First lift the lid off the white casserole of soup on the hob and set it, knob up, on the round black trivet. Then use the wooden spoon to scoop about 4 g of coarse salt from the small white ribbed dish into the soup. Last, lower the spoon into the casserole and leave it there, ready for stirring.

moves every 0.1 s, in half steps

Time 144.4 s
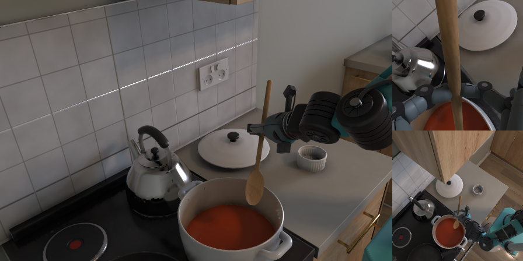C530 R533609431464557574592535518004t500488607i519573619m500507609r481565622

R523450552499516479500
R548468567501524483500
R569488575500530489500
R580496578499534490500
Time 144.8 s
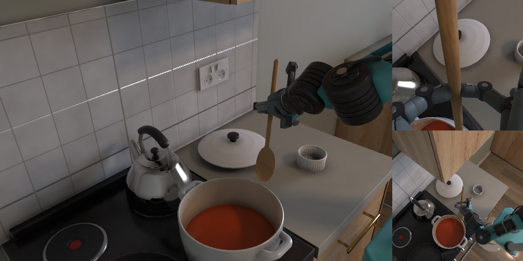C530 R540601443481561577597523505004t500488607i519573619m500507609r481565622

R580498578499536490500
R580498578500536492500
R582500577500536492500
R581506575499536490500
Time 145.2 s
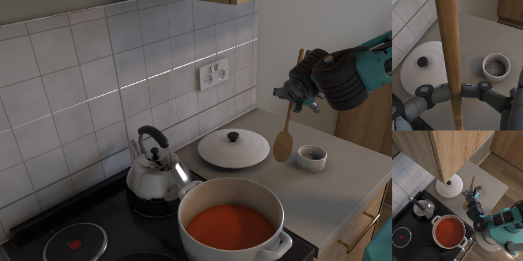C530 R557601459505562579597517481004t500488607i519573619m500507609r481565622

R578514575499536490500
R575520572499536490500
R574526571498538491500
R572532569498538491500
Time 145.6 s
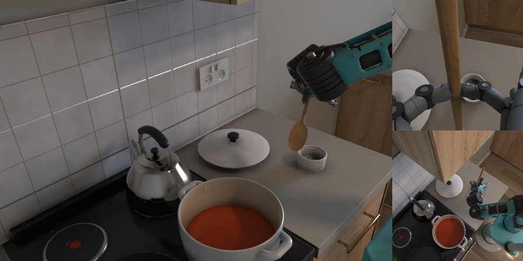C530 R576605477532562572588509453004t500488607i519573619m500507609r481565622

R569538569496538490500
R567544566496538490500
R563548565498536491500
R557548559498534491500
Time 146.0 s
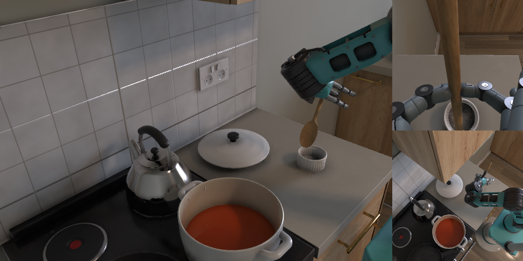C530 R591614491554560558572502431004t500488607i519573619m500507609r481565622

R550546552498530491500
R537536537497522494500
R525524524499514496500
R511512512
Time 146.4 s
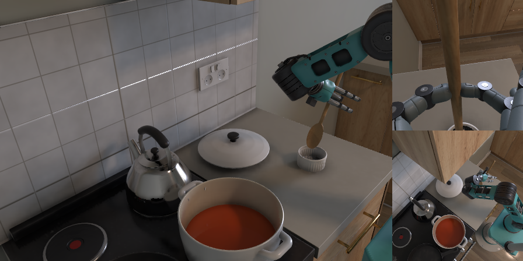C530 R600622499566558547559498419004t500488607i519573619m500507609r481565622

R504504504500502500500
hold
hold
R500518500
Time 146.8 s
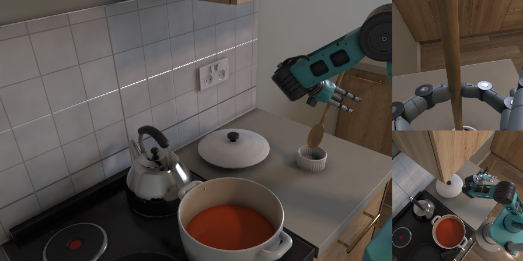C530 R600622499567558546558498419004t500488607i519573619m500507609r481565622

R503534503
R504548504500500497500
R504550504
R503546503
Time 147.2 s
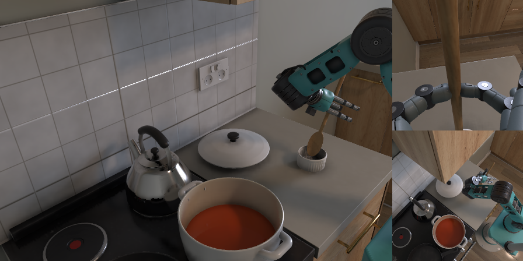C530 R601631500567557546558497419004t500488607i519573619m500507609r481565622

R500534500499500501500
R493522493498500504500
R487512482498500504500
R478500474501500499500
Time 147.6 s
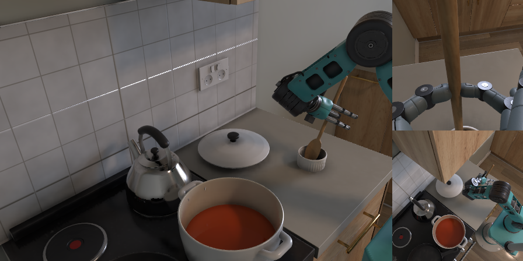C530 R600636499566559546558498419004t500488607i519573619m500507609r481565622

R470494471505500493500
R467492470506500489500
R471492475507500490500
R492502491499500501500
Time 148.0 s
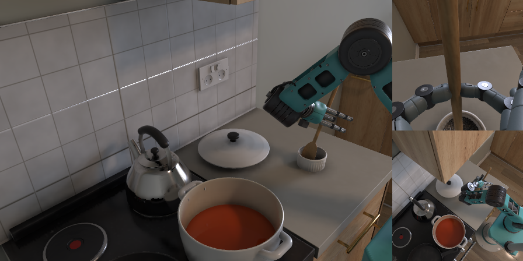C530 R594635493570553548558498419004t500488607i519573619m500507609r481565622

R515514511489500515500
R532524522482500525500
R536530524478500529500
R534534523476500530500
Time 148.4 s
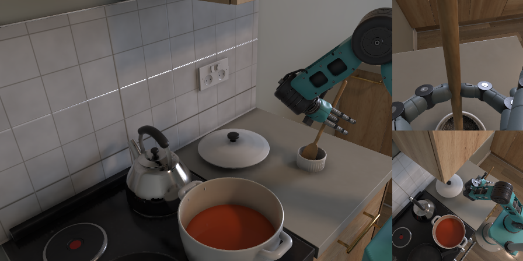C530 R597638495563565543558498419004t500488607i519573619m500507609r481565622

R530536521478500532500
R526538519478500532500
R523536516479500530500
R517528512481500526500
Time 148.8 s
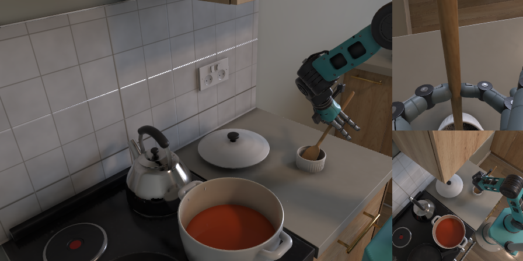C530 R604647500544585529559497419004t500488607i519573619m500507609r481565622

R510518507485500522500
R507510505485500519500
R507506505487500518500
R508506506485500519500
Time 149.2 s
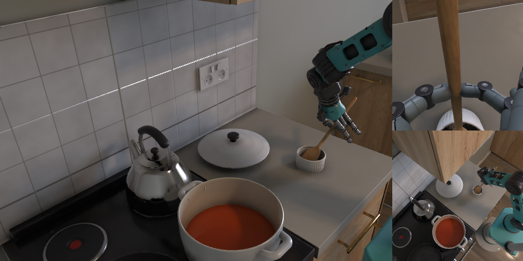C530 R605650501532592521559497420004t500488607i519573619m500507609r481565622

R510506507485500522500
R515512511484500523500
R517514512484500523500
R517512512484500521500
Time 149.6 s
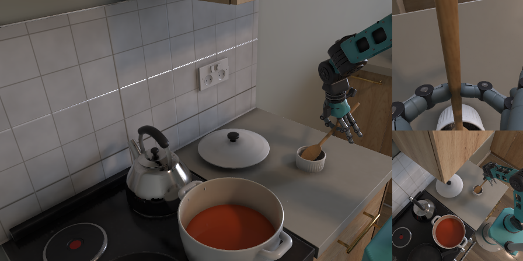C530 R608653503516598509560498420004t500488607i519573619m500507609r481565622

R514506509487500518500
R510496507491500514500
R508488506495500510500
R503490503497500506500
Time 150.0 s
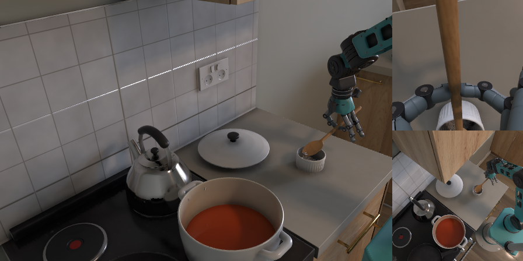C530 R610652505506600502560498420004t500488607i519573619m500507609r481565622

R501496501
hold
hold
hold
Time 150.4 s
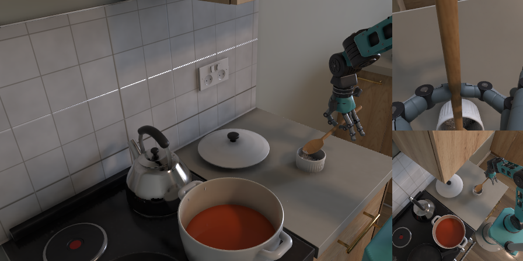C530 R610652505505600501560498420004t500488607i519573619m500507609r481565622

hold
hold
R497490500497498503500
R490476498495496507500
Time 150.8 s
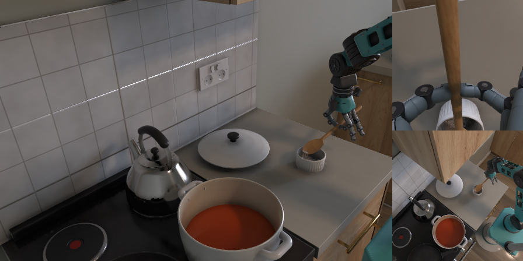C530 R610652505505600501560498420004t500488607i519573619m500507609r481565622

R466464490495486507500
R440458479496474504500
R418452470499466501500
R411450465500462500500
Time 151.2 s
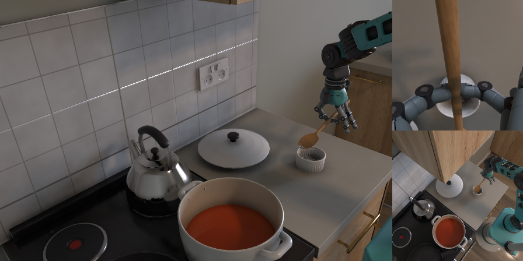C530 R602644502501600499570498429004t500488607i519573619m500507609r481565622

R407452461500462500500
R407458461500464500500
R405462457500464500500
R404466455500464500500
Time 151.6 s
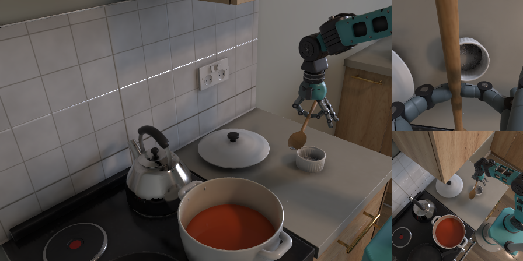C530 R582634494502600500587498450004t500488607i519573619m500507609r481565622

R403472451500464500500
R403478448501466501500
R403484445501466501500
R405490444500468500500
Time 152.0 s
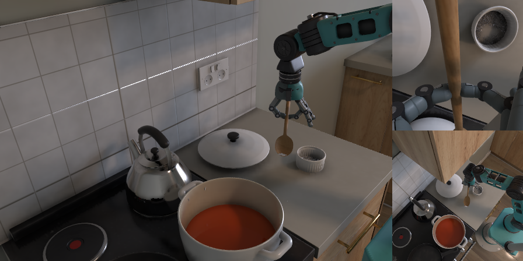C530 R559628482502600501597498477004t500488607i519573619m500507609r481565622

R406496443500468500500
R408500438500468500500
R409504437501468501500
R408504436501470501500
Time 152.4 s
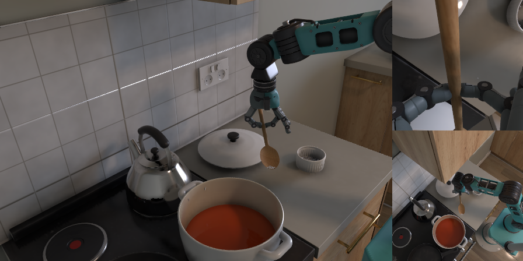C530 R539628469502600503600498500004t500488607i519573619m500507609r481565622

R413500433506472503500
R422494433511476506500
R453480443522486515500
R483468453534498523500
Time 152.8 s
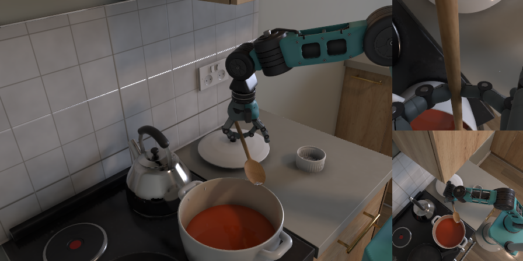C530 R524627456496599511599502516004t500488607i519573619m500507609r481565622

R507458458540506528500
R516462458541508527500
R520464457541508527500
R522470453541508527500
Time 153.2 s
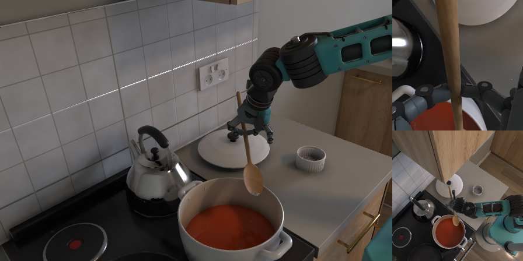C530 R525619448481591536598515515004t500488607i519573619m500507609r481565622

R526472449541508527500
R526478446541508527500
R523482446539508527500
R520488451534508523500
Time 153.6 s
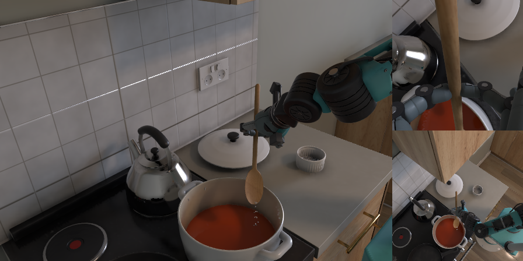C530 R531613436466569564594532516004t500488607i519573619m500507609r481565622

R516492461526506517500
R509494475518504511500
R502480493510502499500
R494462511503500489500
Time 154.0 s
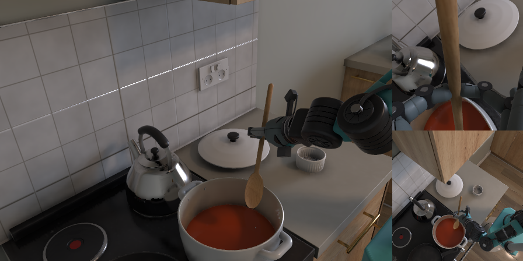C530 R533612431463556574591537518004t500488607i519573619m500507609r481565622

R490448536504494480500
R492446559508484479500
R498462575511474482500
R504478584512466486500
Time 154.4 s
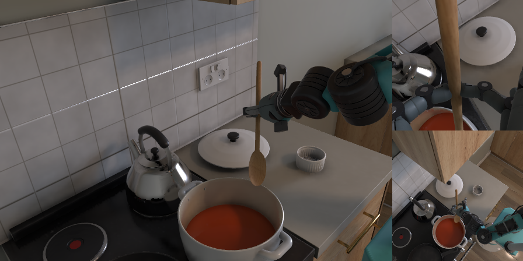C530 R531601440465557574593524526004t500488607i519573619m500507609r481565622

R508490585513462491500
R511494583513460491500
R514498580512460492500
R518502576512460492500
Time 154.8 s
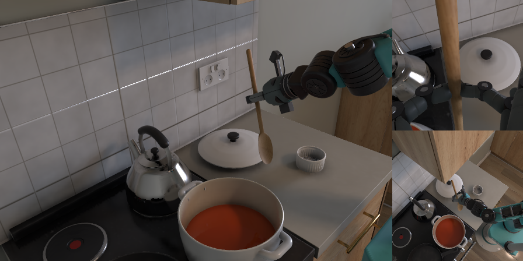C530 R533599459448554566582512555004t500488607i519573619m500507609r481565622

R524508570509458492500
R530516565509458492500
R537524561507458493500
R540532555505456493500
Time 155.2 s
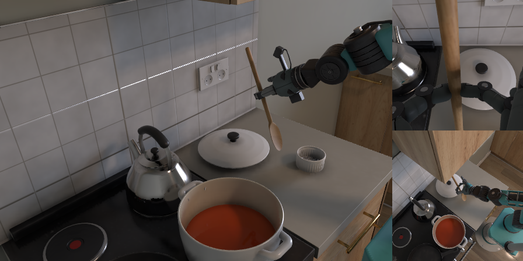C530 R538601472435552555566504575004t500488607i519573619m500507609r481565622

R546540550503456494500
R552544545503456494500
R556548540500458494500
R559550538500458494500
